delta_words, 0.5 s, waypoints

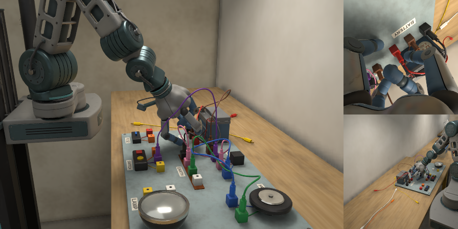R 64 324 845, 54 78 33, 70 -63 34, 16, tips 0 -57 156, 22 0 157, 0 -23 109, -22 0 158. Base. Camera 1247, 0 32 95, 100 -1 0

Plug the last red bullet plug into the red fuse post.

R left 11 up 75 away 10 tipaway 3 cw 15 tipleft 14 close 6t500505501i500500500m500500500r499500499 B500500500
